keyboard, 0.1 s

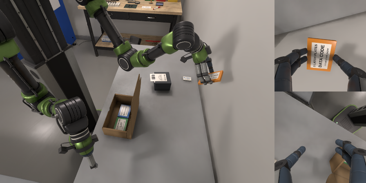R -187 604 188, 0 100 0, -42 0 91, 79, tips 0 -48 145, 12 48 147, -12 47 147. L 319 422 461, 53 78 -35, 52 3 85, 64, tips 0 41 145, 12 -40 147, -12 -41 146. Base. Camera 753, 0 75 66, 100 0 0

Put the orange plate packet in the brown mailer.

L> a13 r17 s9 k1 e1 l2 x15
